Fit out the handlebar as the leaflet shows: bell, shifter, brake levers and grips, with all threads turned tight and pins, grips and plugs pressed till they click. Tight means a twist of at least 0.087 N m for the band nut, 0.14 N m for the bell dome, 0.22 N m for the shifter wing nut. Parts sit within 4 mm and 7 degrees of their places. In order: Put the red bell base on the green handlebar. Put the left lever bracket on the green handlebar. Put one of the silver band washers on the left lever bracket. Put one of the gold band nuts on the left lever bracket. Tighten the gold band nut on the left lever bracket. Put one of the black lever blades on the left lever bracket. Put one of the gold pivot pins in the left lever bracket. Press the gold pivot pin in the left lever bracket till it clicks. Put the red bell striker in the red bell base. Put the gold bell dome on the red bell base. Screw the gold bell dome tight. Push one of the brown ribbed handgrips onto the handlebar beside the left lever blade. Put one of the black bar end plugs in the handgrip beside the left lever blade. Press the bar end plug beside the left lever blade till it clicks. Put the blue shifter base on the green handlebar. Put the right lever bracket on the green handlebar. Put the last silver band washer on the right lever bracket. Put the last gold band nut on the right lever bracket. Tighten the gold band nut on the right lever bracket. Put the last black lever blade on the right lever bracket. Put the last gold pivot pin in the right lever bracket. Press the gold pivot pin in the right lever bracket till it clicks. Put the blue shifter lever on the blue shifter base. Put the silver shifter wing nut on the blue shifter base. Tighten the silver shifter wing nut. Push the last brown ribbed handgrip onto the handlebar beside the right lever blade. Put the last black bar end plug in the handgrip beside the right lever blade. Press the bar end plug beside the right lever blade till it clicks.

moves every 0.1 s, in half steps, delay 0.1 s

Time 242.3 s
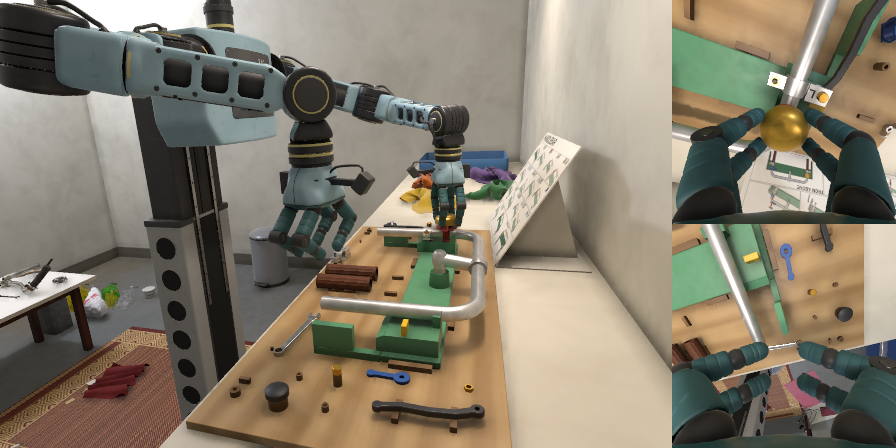C515 R491549389500600500444500417025t519479609i519520609m481520609r481479609e416477380 L562562484500600500502500600039t518528631i519472631m481473631r481527631e526497551

Lt500495499i500511498m500510498r500490498
Lt500491497i500517495m500516495r500484495
L499502501500504500500t500490497i500517495m500516495r500483495
L499502501500524500500
L499500501500550500500t500491498i500515496
L499500501499586501500
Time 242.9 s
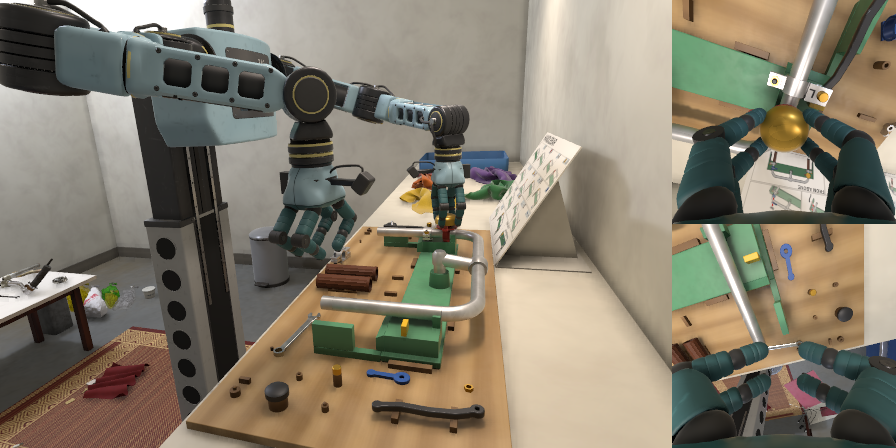C515 R491549389500600500444500417025t519479609i519520609m481520609r481479609e417477380 L562562484500600500505500600036t519526630i519474631m481475631r481526631e526497551

L499502501499618501500
L499502501499638501500
L499502501499648499500
L499502501499652499500
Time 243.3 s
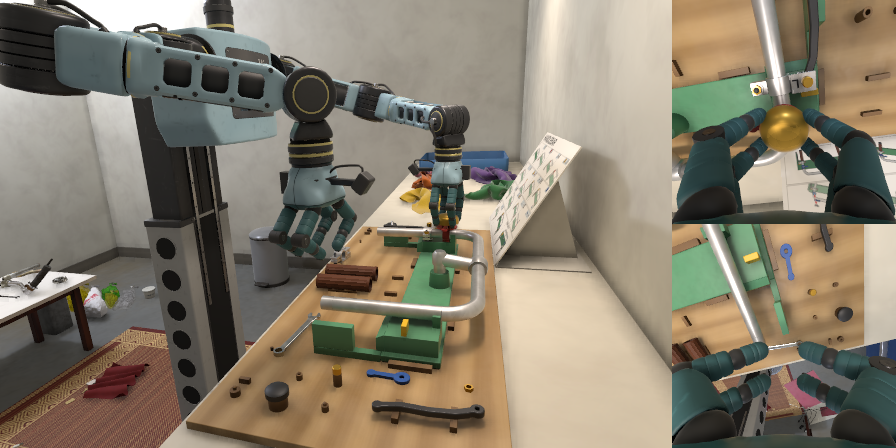C515 R491548389500600500444500417025t519479609i519520609m481520609r481479609e416477380 L562562484500600500557500582036t519526630i519474631m481475631r481526631e526496551

L500502503499652499500
L500502503500652500500
L500502503500654500500
L499500501500654500500
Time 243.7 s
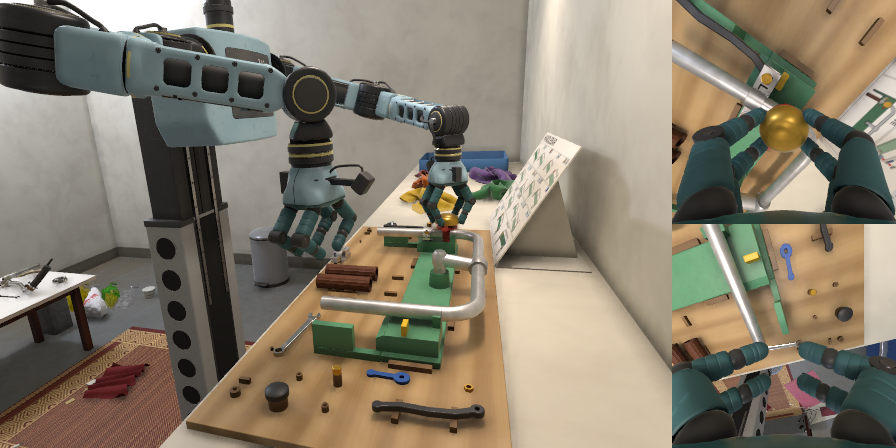C515 R491548389500600500444500417025t519479609i519520609m481520609r481479609e417477380 L562563484500600500599500513036t519526630i519474631m481475631r481526631e526495551

L499500501499654499500
L499500501499654499500
L499500501499654499500
L500500503499654499500
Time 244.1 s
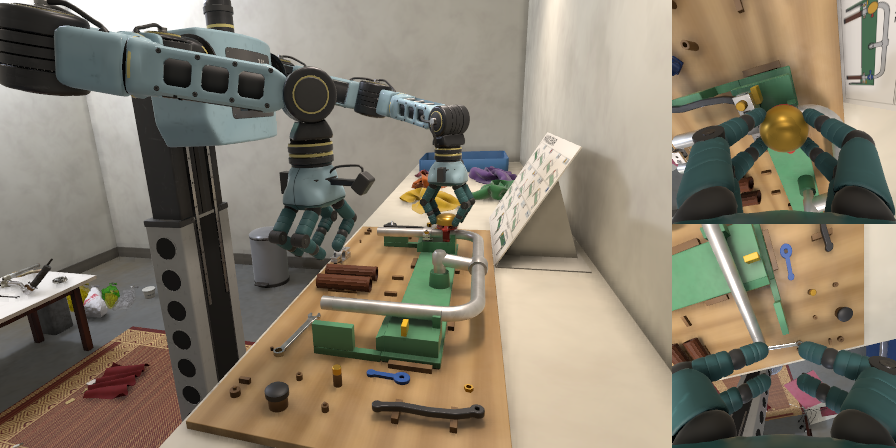C515 R491549389500600500444500417025t519479609i519520609m481520609r481479609e417477380 L562563484500600500576500435036t519526630i519474631m481475631r481526631e527493551

L500500500500652500500
L500500500500652500500
L500500500500652500500
L499502501497654500500
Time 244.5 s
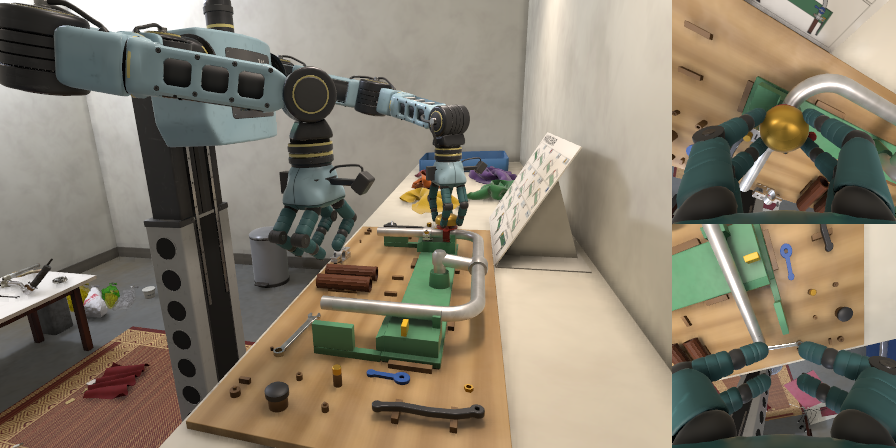C515 R491548389500600500444500417025t519479609i519520609m481520609r481479609e417477380 L562562484500600501503501400036t519526630i519474631m481475631r481526631e527492550

L499502501497654500500
L499500501497654500500
L499500501500654500500
L499500501500654500500
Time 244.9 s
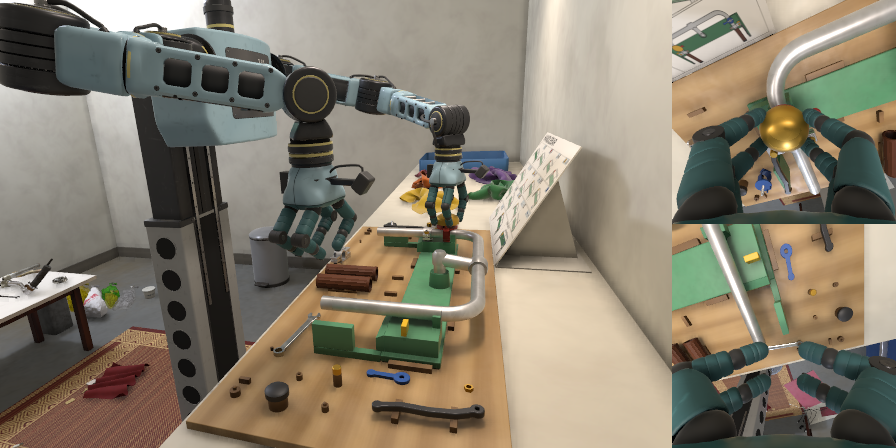C515 R491548389500600500444500417025t519479609i519520609m481520609r481479609e417477380 L562563484500600500427500431036t519526630i519474631m481475631r481526631e527491550

L500500500500654500500
L500500500499654501500
L499500501497650500500
L499500501497630500500
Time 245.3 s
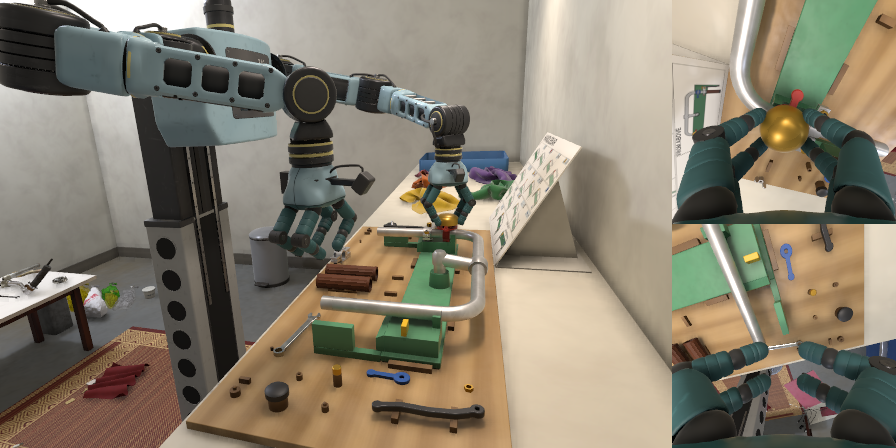C515 R491548389500600500444500417025t519479609i519520609m481520609r481479609e416477380 L562563484500600501400500509036t519526630i519474631m481475631r481526631e527490550

L499500501500604500500
L499500501500566500500
hold
hold
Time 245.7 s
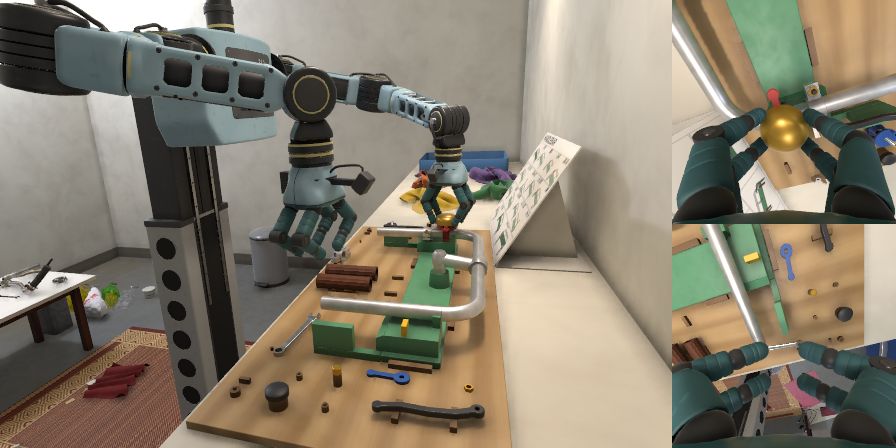C515 R491548389500600500444500417025t519479609i519520609m481520609r481479609e416477380 L562563484500600501424500565036t519526630i519474631m481475631r481526631e528490550

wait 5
L497500500
hold
hold
Lt500496499i500508498m500507498r500492498
Lt500501500i500499500m500501500r500500501
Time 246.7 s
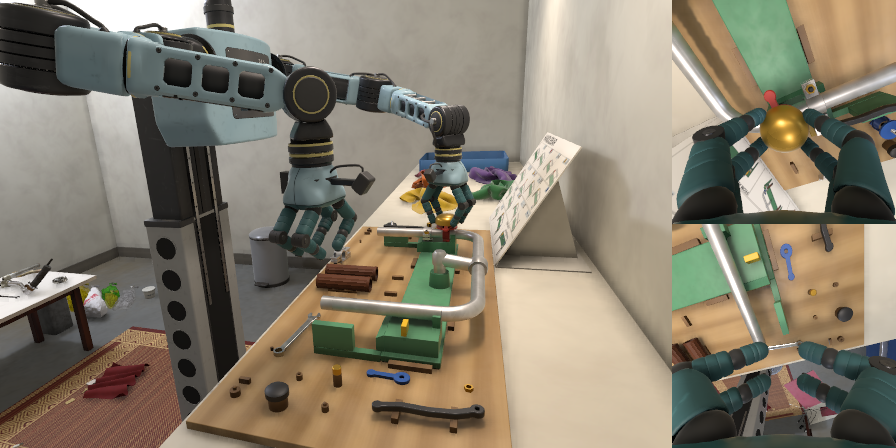C515 R491548389500600500444500417025t519479609i519520609m481520609r481479609e416477380 L562563484500600501428500569036t519526630i519474631m481475631r481526631e528490550

Lt500502500i500498500m500498500r500502500
Lt500504500i500496500m500496500r500504500
hold
hold
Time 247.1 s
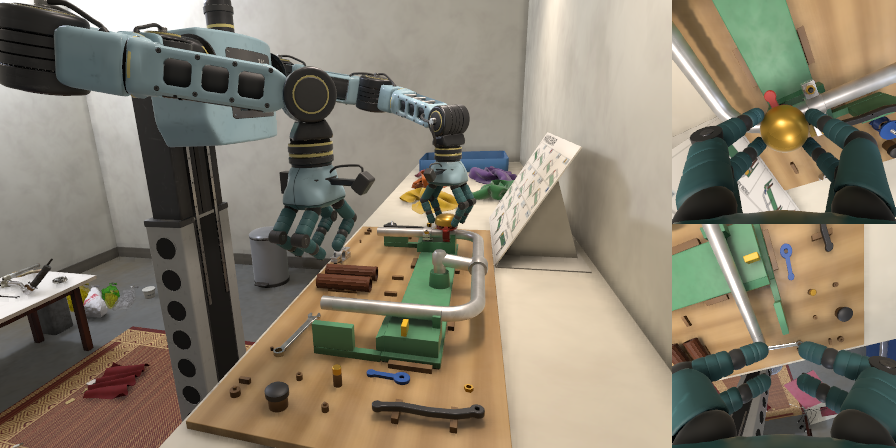C515 R491548389500600500444500417025t519479609i519520609m481520609r481479609e416477380 L562562484500600500428500569043t519530630i519471631m481472631r481530631e528490550

Lt500499500
Lt500500501i500498500m500497500r500501500
L500500503500488500500r500501500
L499500501500466500500t500501500
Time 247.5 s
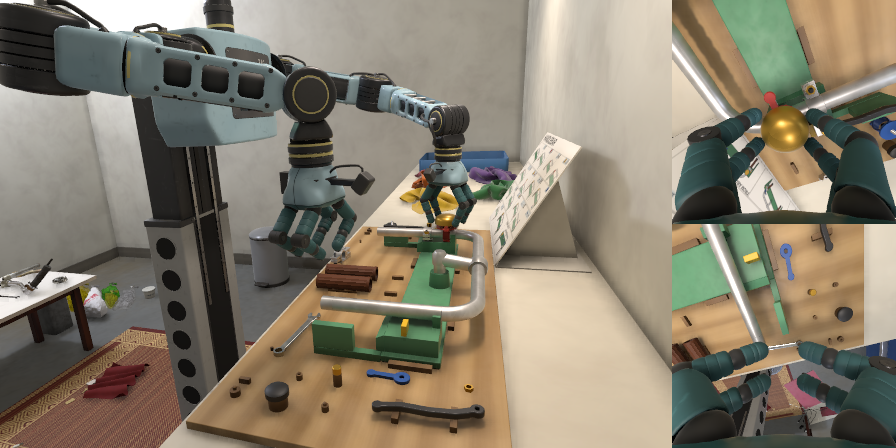C515 R491549389500600500444500417025t519479609i519520609m481520609r481479609e416477380 L562562484500600500428500569046t519531631i519469631m481470631r481531631e528490550

L499500501500432500500t500501500
L497502503500398500500
L498502504500372500500
L498502504500356500500
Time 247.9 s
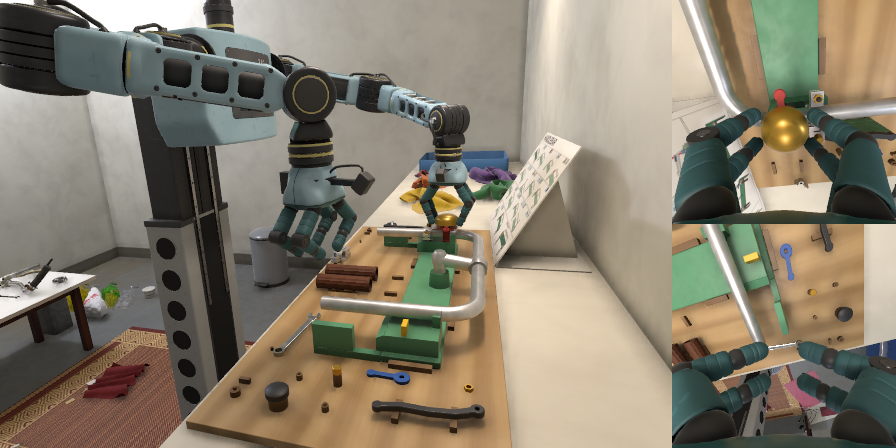C515 R491549389500600500444500417025t519479609i519520609m481520609r481479609e416477380 L562562484500600500407500537047t519532631i519468631m481468631r481531631e527490550

L500500503500350500500
L499500501500348500500
L499500501500348500500
L499500501501346499500
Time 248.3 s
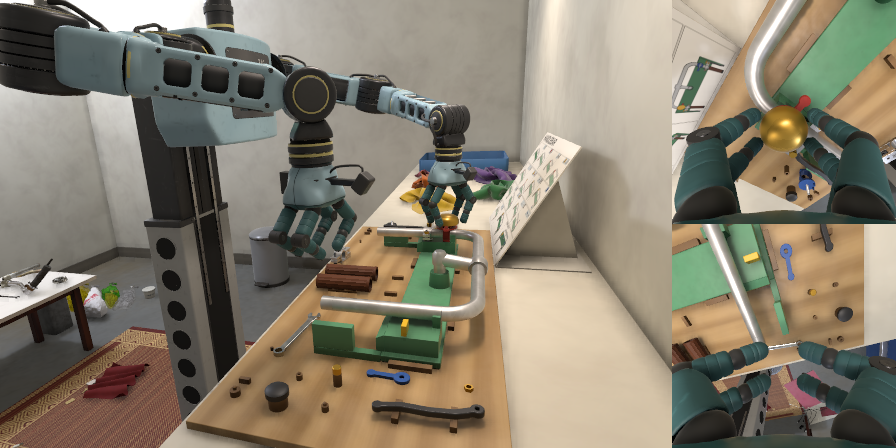C515 R491549389500600500444500417025t519479609i519520609m481520609r481479609e416477380 L562562484499600500409500458047t519532631i519468631m481468631r481531631e527491550

L499502501501346499500
L499502501500346500500
L499502501500348500500
L498500504500348500500
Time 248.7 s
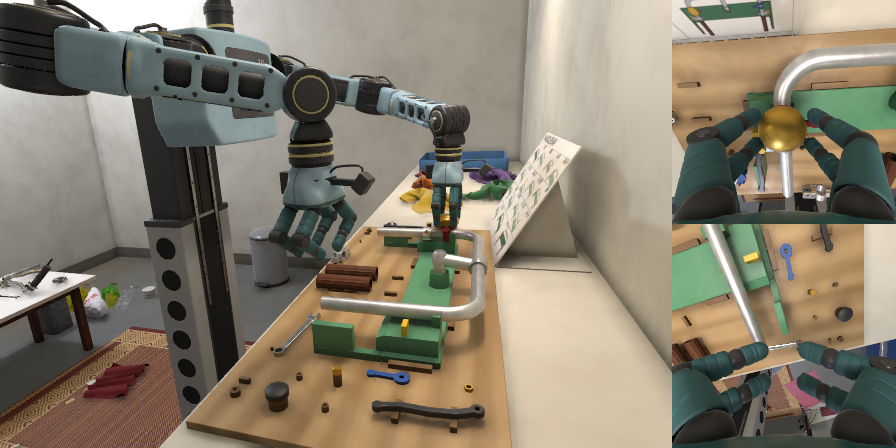C515 R491549389500600500444500417025t519479609i519520609m481520609r481479609e416477380 L562562484500600500471500404047t519532631i519468631m481468631r481531631e527492550

L498500504500348500500
L500500503500346500500
L499502501500346500500
L499502501500346500500
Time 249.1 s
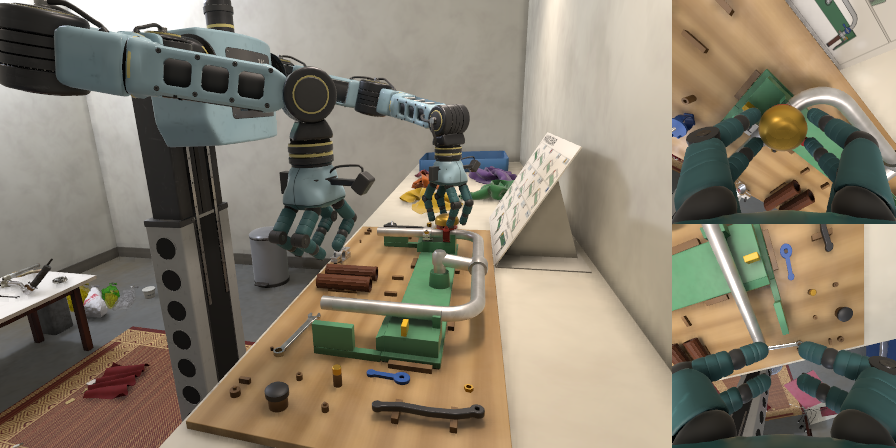C515 R491549389500600500444500417025t519479609i519520609m481520609r481479609e416477380 L562562484500600499552500414047t519532631i519468631m481468631r481531631e527493551

L499502501501346501500
L500500503501346501500
L499500501501348501500
L497502503500348500500
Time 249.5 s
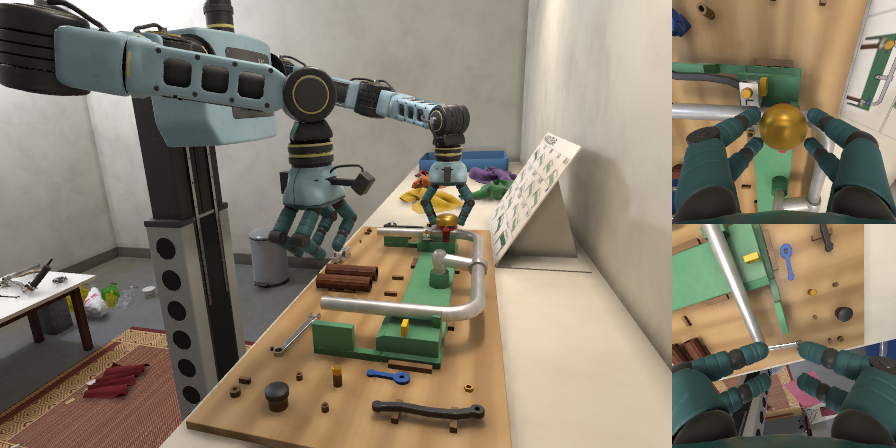C515 R491549389500600500444500417025t519479609i519520609m481520609r481479609e416477380 L562562484500600500598500482047t519532631i519468631m481468631r481531631e527494551

L499502501501348499500
L500502503500346500500
L499502501500346500500
L499502501500346500500e499502499
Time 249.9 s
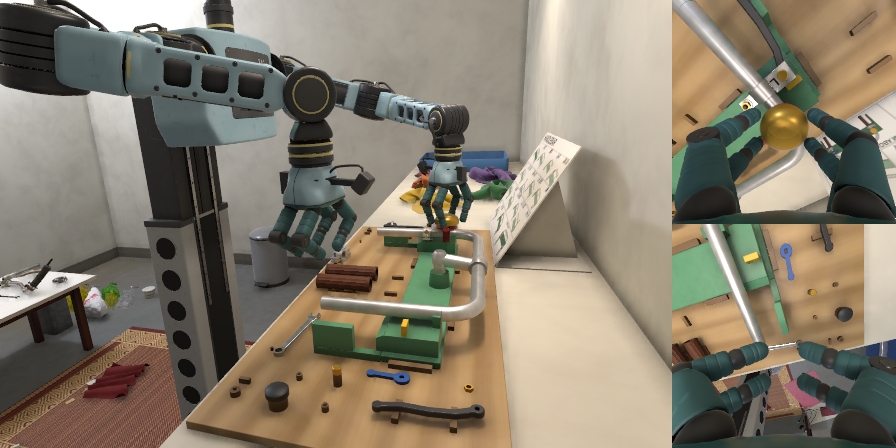C515 R491549389500600500444500417025t519479609i519520609m481520609r481479609e416477380 L562562484500600500579500561047t519532631i519468631m481468631r481531631e526495551

L499500501500360500500
L498500504500382500500
L498500504500416500500
L497500503500450500500
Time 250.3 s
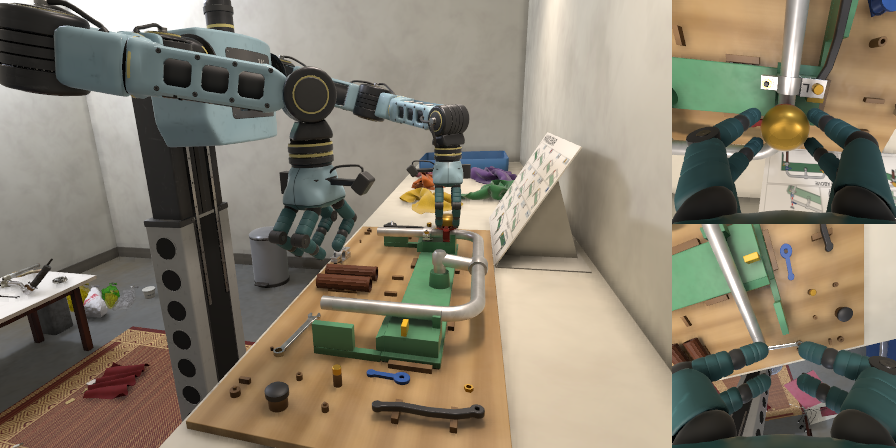C515 R491549389500600500444500417025t519479609i519520609m481520609r481479609e416477380 L562562484500600500518500598047t519532631i519468631m481468631r481531631e526496551

L499502501
hold
hold
hold
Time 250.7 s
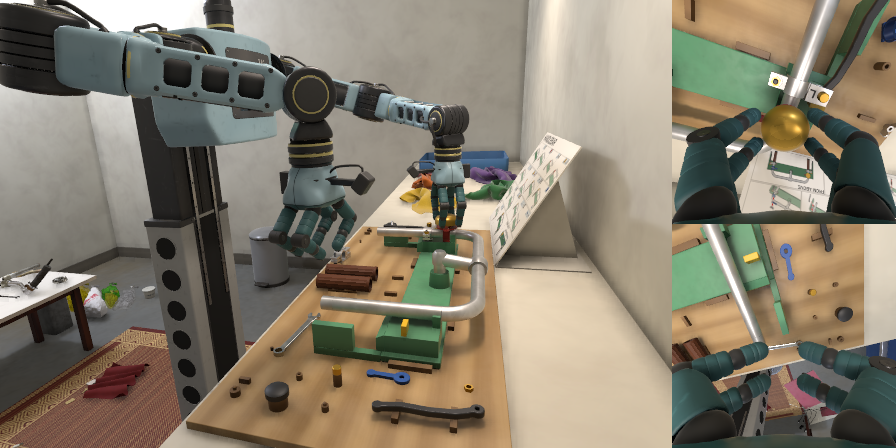C515 R491549389500600500444500417025t519479609i519520609m481520609r481479609e416477380 L562562484500600500503500600047t519532631i519468631m481468631r481531631e526496551

hold
L498500504t500489500i500511500m500511500r500489500
L498500504500504500500t500497500i500505500m500505500r500495500
L498500504500522500500
L500500503500546500500t500497499i500503499m500504499r500496499
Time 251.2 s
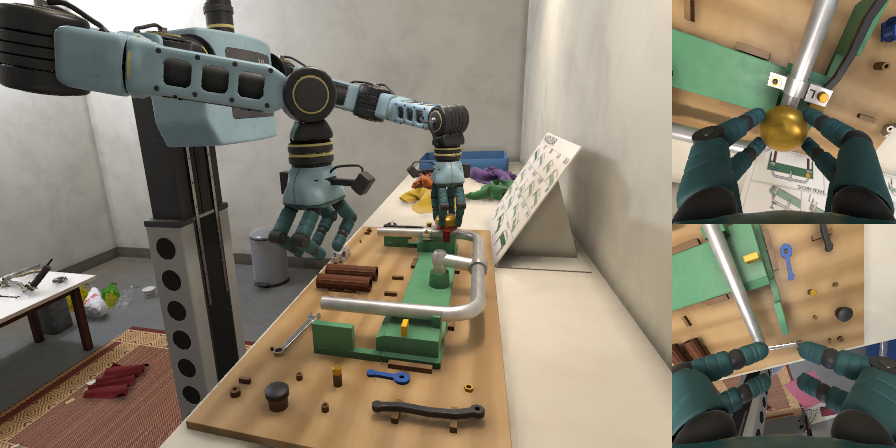C515 R491549389500600500444500417025t519479609i519520609m481520609r481479609e416477380 L562562484500600500504500600039t519528631i519473631m481472631r481527631e526496551

L500500503500580500500t500492498i500510498m500510498r500489497
L500500503500608500500t500488497i500515496m500516496r500483495
L500500503499626501500t500489497i500517495m500517495r500483495
L499500501499636501500i500517495m500517495
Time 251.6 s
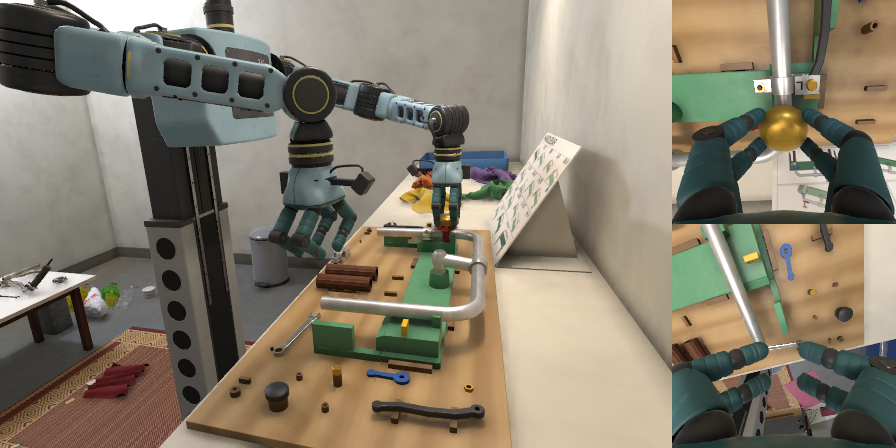C515 R491549389500600500444500417025t519479609i519520609m481520609r481479609e416477380 L562562484500600500546500589036t519525630i519474631m481473631r481525631e526495551

L499500501499640499500
L497500503499640499500
L497500503499640499500
L499500501500640500500
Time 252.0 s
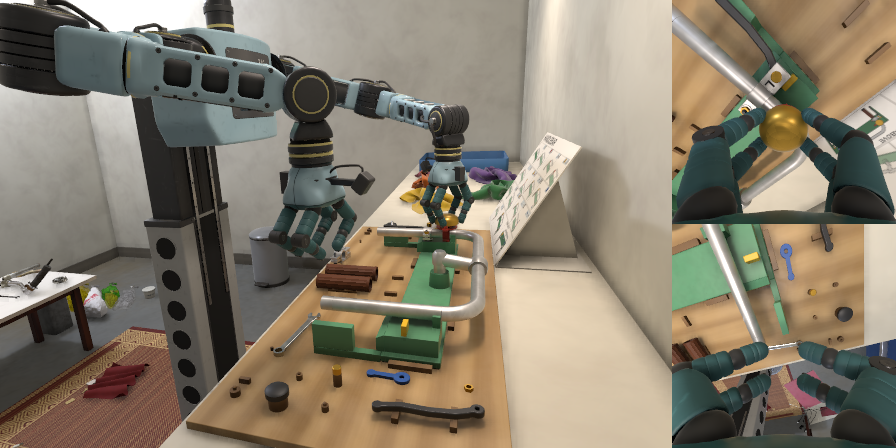C515 R491548389500600500444500417025t519479609i519520609m481520609r481479609e416477380 L562562484500600500594500533035t519525630i519474631m481474631r481525631e527494551

L499500501500642500500
L499500501500642500500
L500500503499640499500
L500500503499640499500
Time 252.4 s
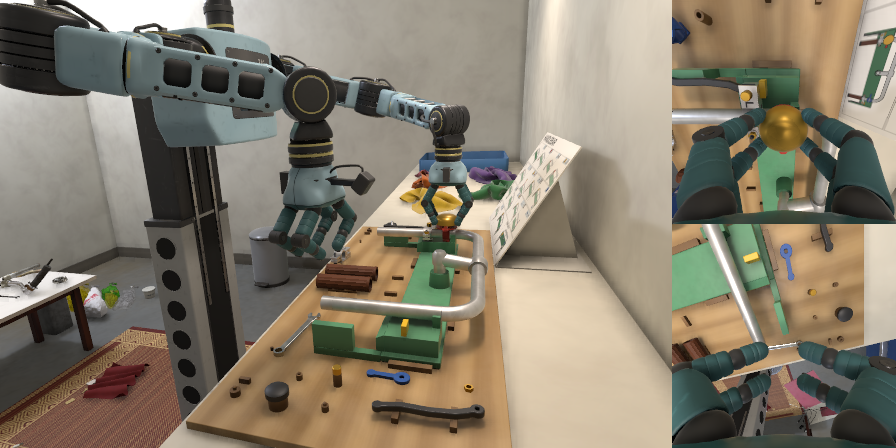C515 R491549389500600500444500417025t519479609i519520609m481520609r481479609e416477380 L562562484499600500591501458035t519525630i519474631m481474631r481525631e527493551

L500500503499640499500
L499500501500638500500
L499500501500620500500
L499500501500596500500
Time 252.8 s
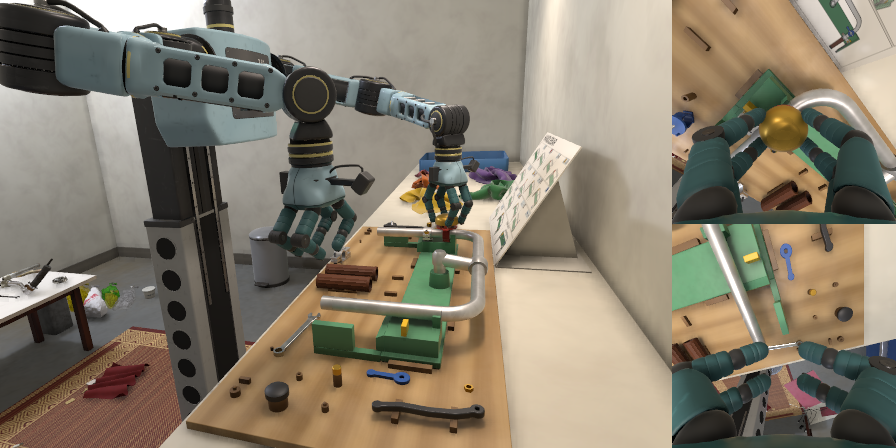C515 R491549389500600500444500417025t519479609i519520609m481520609r481479609e416477380 L562562484500600500537500407035t519525630i519474631m481474631r481525631e527492551

L499500501499562499500
hold
hold
hold
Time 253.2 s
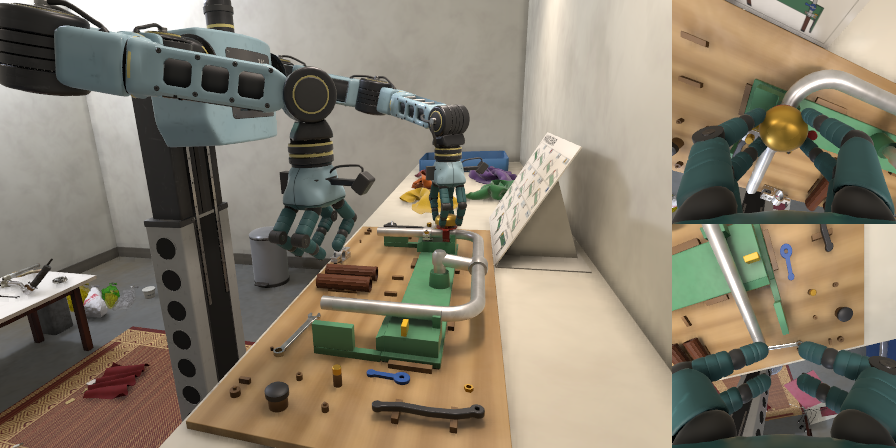C515 R491548389500600500444500417025t519479609i519520609m481520609r481479609e416477380 L562562484500600500504500400035t519525630i519474631m481474631r481525631e527492551

hold
hold
L499500501500520500500
L499500501500538500500
L499500501500554500500
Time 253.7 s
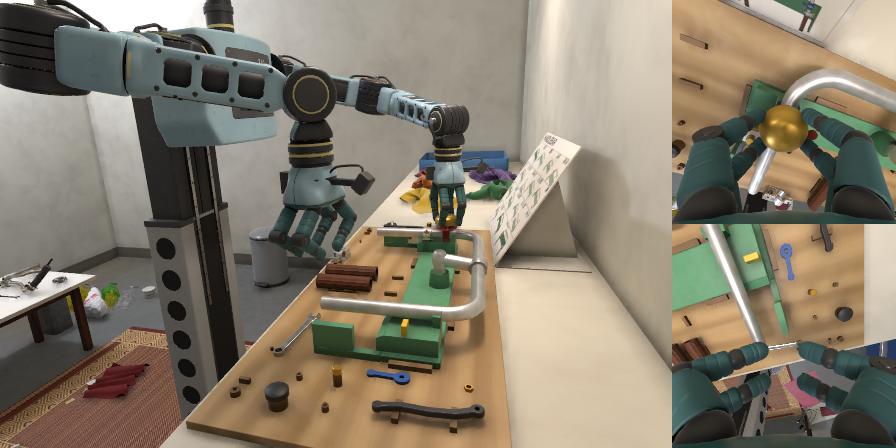C515 R491548389500600500444500417025t519479609i519520609m481520609r481479609e416477380 L562562484500600500501500400035t519525630i519474631m481474631r481525631e527492551

L499500501500560500500
L500500503499562501500
L500500503499560501500
L499500501500544500500
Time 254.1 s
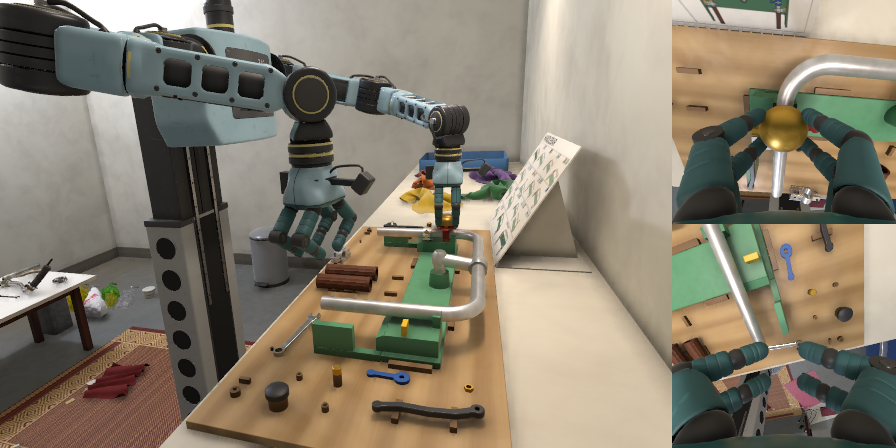C515 R491549389500600500444500417025t519479609i519520609m481520609r481479609e416477380 L562562484500600501470500404035t519525630i519474631m481474631r481525631e527491550

L499500501499526499500
hold
hold
hold
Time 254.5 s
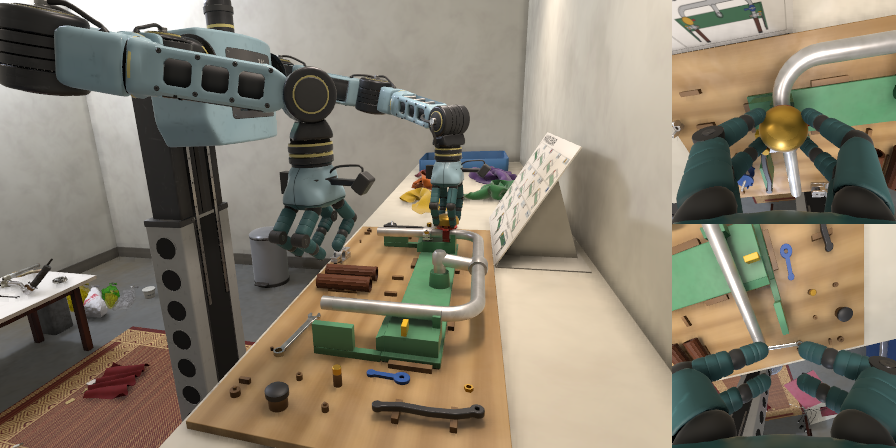C515 R491549389500600500444500417025t519479609i519520609m481520609r481479609e416477380 L562563484500600500453500412035t519525630i519474631m481474631r481525631e527491551

hold
L499500501500520500500
L499500501500538500500
L499500501500554500500
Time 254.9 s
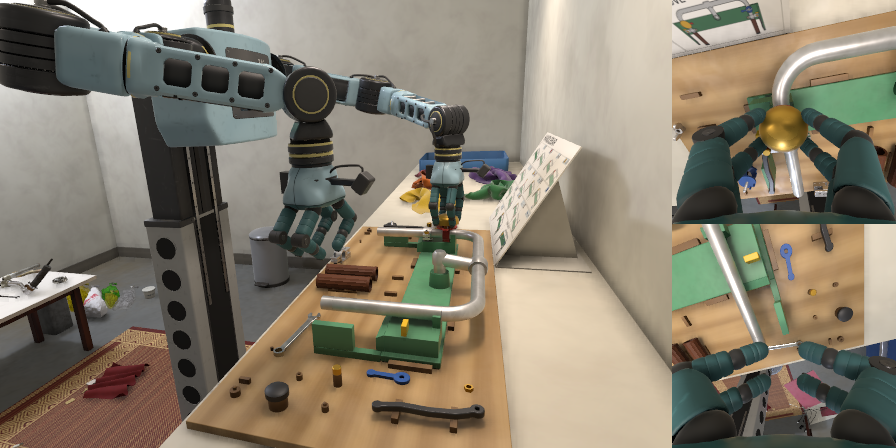C515 R491548389500600500444500417025t519479609i519520609m481520609r481479609e416477380 L562563484500600500448500414035t519525630i519474631m481474631r481525631e527491551

L499500501500560500500
L499500501500564500500
L499500501500562500500
L499500501500546500500
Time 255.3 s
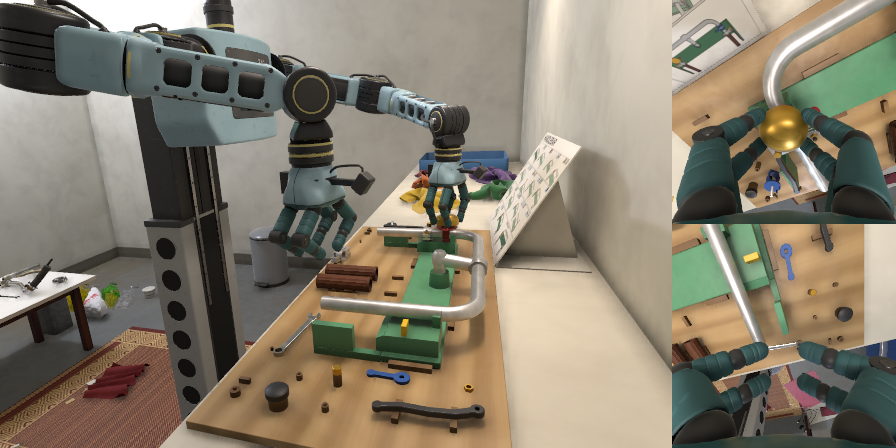C515 R491548389500600500444500417025t519479609i519520609m481520609r481479609e416477380 L562563484500600501424500435035t519525630i519474631m481474631r481525631e527491550

hold
Li501518495m501515496r501484496
hold
Lt498491498i501518494m501515495r501483495
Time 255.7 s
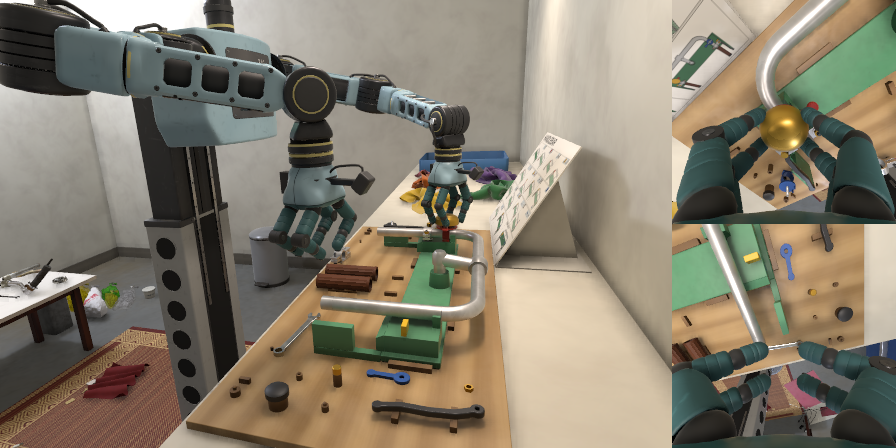C515 R491548389500600500444500417025t519479609i519520609m481520609r481479609e416477380 L562563484500600501416500446035t520524630i519474631m481475630r481526631e527491550

Li501518495m501515496r501483495
hold
L499500501499502499500i501518495m501515496r501483495
L499500501499498499500i501518495m501515496r501483495
L499500501499494499500i501518495m501515495r501483495
L499500501500488500500i501518495m501515495r501483495
L499500501500488500500i501517495m501515495r501483495
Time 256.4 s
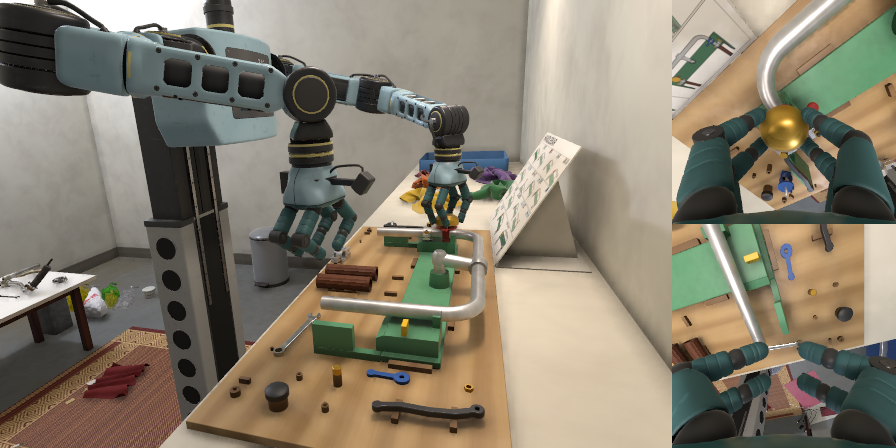C515 R491548389500600500444500417025t519479609i519520609m481520609r481479609e416477380 L562563484500600500417500444035t520525630i519474631m481475631r481526631e527491551

L499500501500490500500i501517495m501515496r501483496
Li502516496m502515496r502484496
Li502516496m502516496r502484496
Li502516495m502516495r502484495
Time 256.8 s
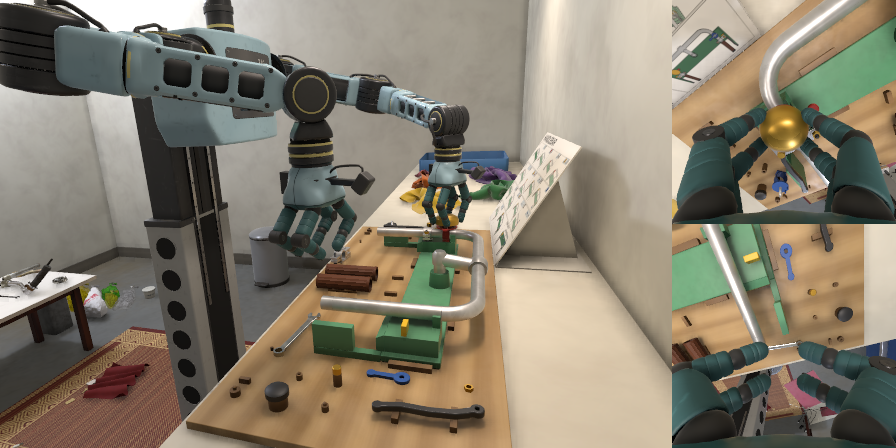C515 R491549389500600500444500417025t519479609i519520609m481520609r481479609e416477380 L562563484500600501421500439035t519525631i519474631m481475631r481525631e527491550

L499500501i502516495m502516495r502484496
Li502516495m502516495r502484496
Li502516495m502516495r502484496
Lt499493499i501512497m501512497r501488497
Lt500498499i500504499m500504499r500496499
Lt500501500i500499500m500499500r500501500
Lt500503500i500497500m500497500r500503500
Lt500505500i500495500m500495500r500505500
Lt499506500i500494500m500494500r500507500
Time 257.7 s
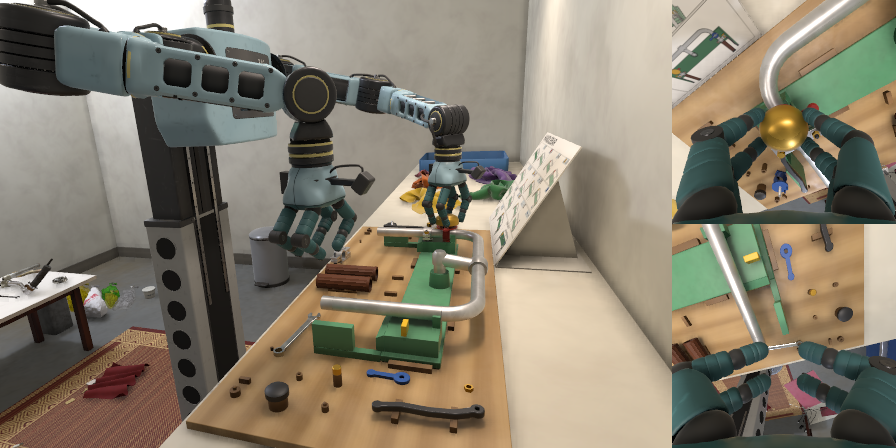C515 R491549389500600500444500417025t519479609i519520609m481520609r481479609e416477380 L562562484500600501421500439039t519527631i519472631m481473631r481527631e527491550

Lm500495500r500505500
Li500498500m500497500
Lr500501500
hold
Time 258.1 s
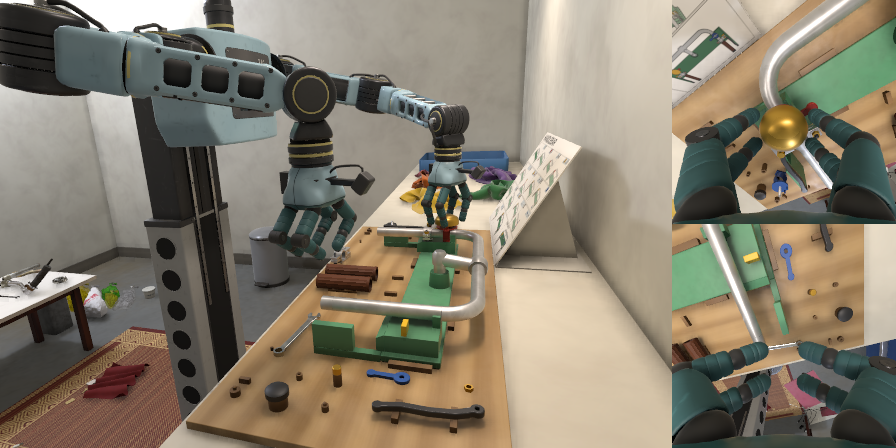C515 R491549389500600500444500417025t519479609i519520609m481520609r481479609e416477380 L562562484500600500421500439050t519533631i519467631m481467631r481533631e527491550

hold
L499492501
L497484503500496500500
L493470504500482500500
L488460505500464500500
L481456509500440500500
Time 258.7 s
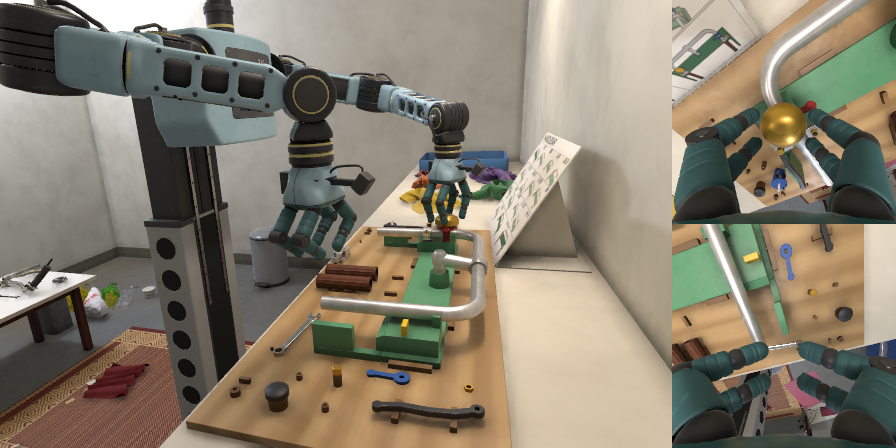C515 R491549389500600500444500417025t519479609i519520609m481520609r481479609e416477380 L561560484500600500423500437050t518533631i519467631m481467631r481533631e528490551

L477458510500420500500
L477468510500420500500
L478478509500434500500
L487488506500458500500
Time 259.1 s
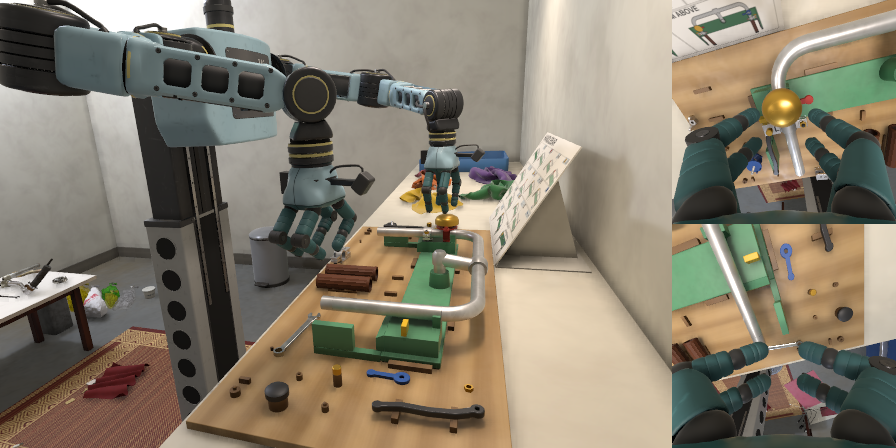C515 R491549389500600500444500417025t519479609i519520609m481520609r481479609e416477380 L558553485500600500451500413050t518533631i519467631m481467631r481533631e529487555

L493494504
hold
hold
hold
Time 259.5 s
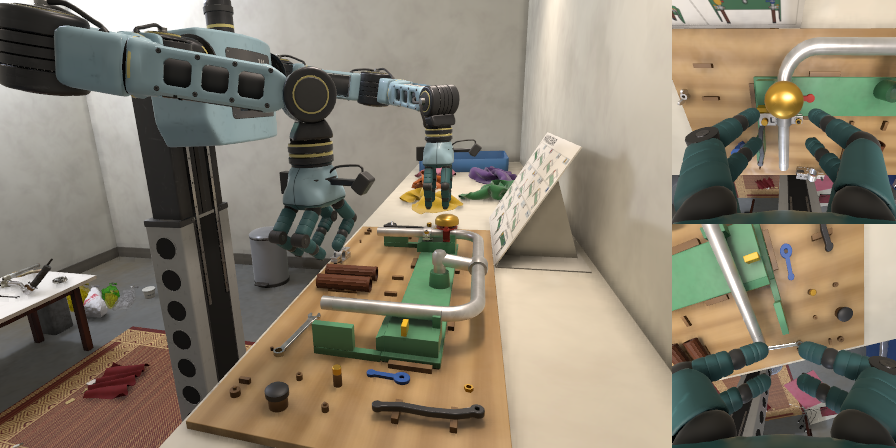C515 R491549389500600500444500417025t519479609i519520609m481520609r481479609e416477380 L557552486500600500467500406050t518533631i519467631m481467631r481533631e529486556

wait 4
Rt500499503i500502503m500502502r500498502
Rt500489514i500511514m500511513r500489513
Rt500475521i500528522m500528521r500472521
Rt500465518i500538519m500538519r500462519
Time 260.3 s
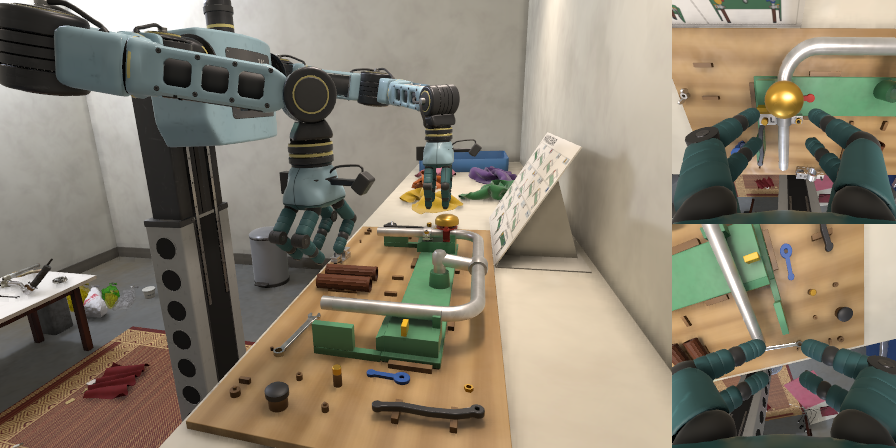C515 R491549389500600500444500417038t519472618i519526617m481526617r481473617e416477380 L557552486500600500467500405050t518533631i519467631m481467631r481533631e529486556

Rt500467508i500533510m500533510r500467510
Ri500521501m500521502r500479502
Ri500510499m500510499
hold
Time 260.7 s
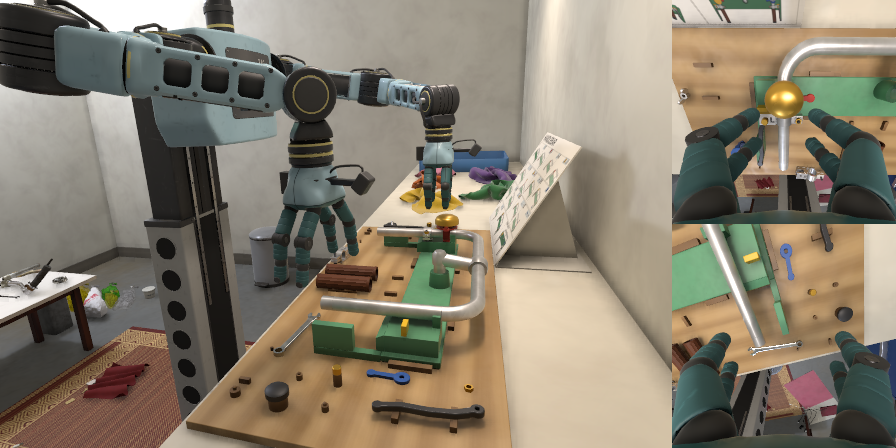C515 R491549389500600500444500417112t519435631i519563632m481563632r481436632e416477380 L557552486500600500467500405050t518533631i519467631m481467631r481533631e529486556

hold
R511500509500512497500t500512500i500488500m500488500r500512500 L486504497t500495500i500505500m500505500r500495500
R525500515499526493500r500512500 L472508490
R551500526498548486500t500511500i500489500m500489500r500511500 L446516479t500495500i500505500m500505500r500495500
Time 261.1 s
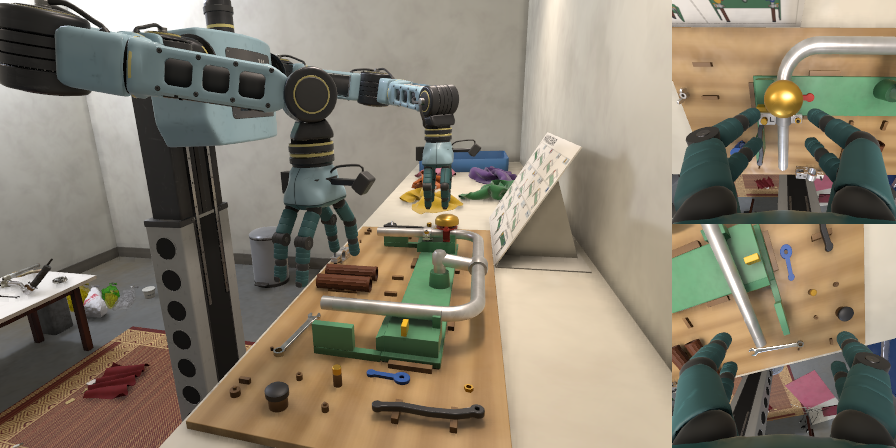C515 R492548389501600500442501419103t519441632i519560632m481560632r481440632e417477380 L556552485500600500467500405045t519530631i519469631m481469631r481531631e529486556

R573502536497570479500t500511499i500490499m500489499r500510499 L423524470t500496500i500505500m500505500r500495500
R593502545498588474500t500511500i500489500m500489500r500510500 L403530462i500505500m500505500r500495499
R603502550501598469500t500512500i500489500m500489500r500511500e574504500 L392532456t500487496i500520494m500520494r500479493
R608500553504602466500t500512500i500488500m500488500r500511500 L386534455t500495499i500508498m500508498r500491498
